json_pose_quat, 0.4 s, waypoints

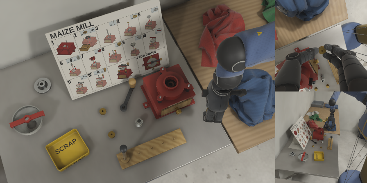R 474 -347 120, -1 0 -100, -84 54 1, 13, tips 0 -18 176, 15 18 178, -15 16 177. Base. Camera 249 66 1213, 35 -19 -92, -50 -86 -1
{"arm": {"position": [0.474, -0.347, 0.120], "rotation": [0.004, 0.482, -0.876, -0.002], "gripper": 0.013, "thumb": [0.000, -0.018, 0.176], "index": [0.015, 0.018, 0.178], "middle": [-0.015, 0.016, 0.177]}, "base": [0.000, 0.000, 0.000]}

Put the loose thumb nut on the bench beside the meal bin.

{"arm": {"position": [0.474, -0.347, 0.049], "rotation": [0.003, 0.483, -0.876, -0.002], "gripper": 0.000, "thumb": [0.000, -0.007, 0.171], "index": [0.015, 0.008, 0.173], "middle": [-0.015, 0.010, 0.175]}}
